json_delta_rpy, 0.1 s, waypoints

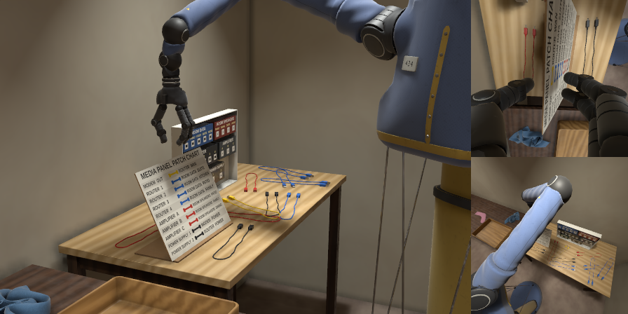R 629 -656 1172, -1 1 -100, -58 81 1, 48, tips 0 -38 176, 15 33 178, -15 33 178. Base. Camera 1360 1162 1573, -46 -86 -23, -88 47 0

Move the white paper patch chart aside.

{"arm": {"position": {"x": 0.7, "y": -4.8, "z": -42.1}, "rotation": {"roll": -0.6, "pitch": -0.2, "yaw": 0.5}, "grip": 0.33, "thumb": {"thumb_x": 0.0, "thumb_y": 1.2, "thumb_z": -0.3}, "index": {"index_x": 0.0, "index_y": 2.6, "index_z": 0.7}, "middle": {"middle_x": 0.0, "middle_y": 2.6, "middle_z": 0.5}}, "base": {"forward": 0.0, "left": 0.1, "turn_left": 0.0}}
